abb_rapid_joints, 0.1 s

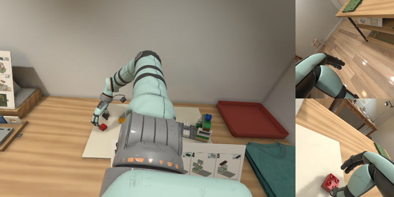R joints 12 96 -58 72 -33 64 46, 287 -582 866, 0 0 -100, 55 84 0, 43, tips 13 12 104, 20 67 105, 6 68 105. L joints -7 -3 -20 144 30 -126 53, 307 152 921, -5 0 -100, -100 0 5, 81, tips 13 10 103, 18 -89 104, 3 -89 105. Torso joints 304. Base. Head -84 38. Camera 35 -88 1445, 4 -78 -62, -99 -11 7
T_ROB_R: MoveAbsJ [12.4,95.8,-57.7,71.9,-32.7,63.8,45.8], vmax, fine, tool0;
T_ROB_R: g_MoveTo 43.3;
T_ROB_R: Set_thumb [12.7,11.5,104.2];
T_ROB_R: Set_index [20.0,67.4,105.2];
T_ROB_R: Set_middle [5.6,67.5,104.7];
T_ROB_L: MoveAbsJ [-7.0,-2.6,-20.3,144.0,29.9,-126.2,53.3], vmax, fine, tool0;
T_ROB_L: g_MoveTo 80.6;
T_ROB_L: Set_thumb [12.7,10.3,103.3];
T_ROB_L: Set_index [17.8,-89.0,104.3];
T_ROB_L: Set_middle [3.5,-89.5,105.3];
Set_torso [303.8];
Set_base [0.0,0.0,0.0];
Set_head [-83.9,38.1];

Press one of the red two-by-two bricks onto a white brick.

T_ROB_R: MoveAbsJ [12.4,95.8,-57.7,71.8,-32.7,63.7,45.8], vmax, fine, tool0;
T_ROB_R: g_MoveTo 43.4;
T_ROB_R: Set_thumb [12.8,10.8,104.2];
T_ROB_R: Set_index [20.0,67.6,105.2];
T_ROB_R: Set_middle [5.5,67.6,104.7];
Set_base [0.0,-0.2,0.0];
